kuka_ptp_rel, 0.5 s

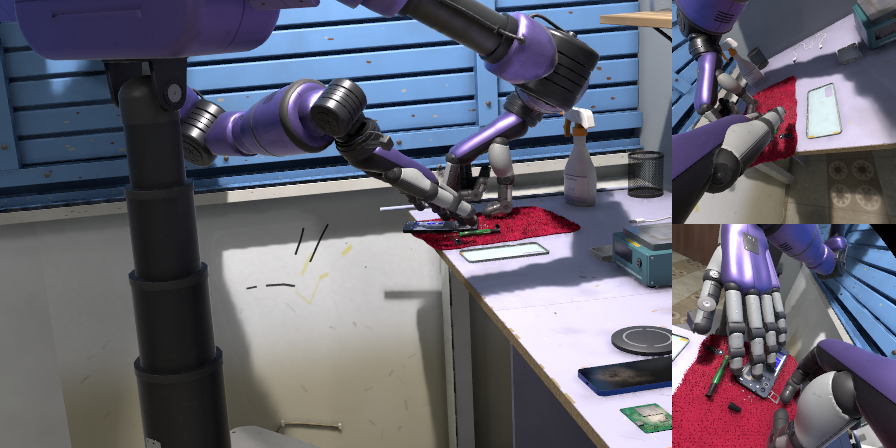R joints 53 36 -62 74 97 -90 -86, 656 -305 10, -13 -7 -99, -47 88 0, 1, tips 29 62 196, 31 103 199, 11 76 130, -17 70 116, -37 68 104. L joints 38 -13 -91 94 4 -101 82, 386 -294 5, -6 2 -100, -98 21 6, 52, tips 97 -182 130, 47 -251 169, 7 -268 178, -31 -254 171, -70 -215 149. Torso joints 536. Camera -1068 -1310 526, 75 62 -25, 62 -78 -7

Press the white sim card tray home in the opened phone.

R: PTP_REL {A1 0.09, A2 -0.11, A3 -0.33, A4 -0.33, A5 0.41, A6 -1.52, A7 0.93}
R: GRIP(1.3)
R: SET_index({index_x 0.1, index_y -0.7, index_z -0.9})
L: GRIP(49.0)
L: SET_middle({middle_x 1.0, middle_y -0.4, middle_z 0.0})
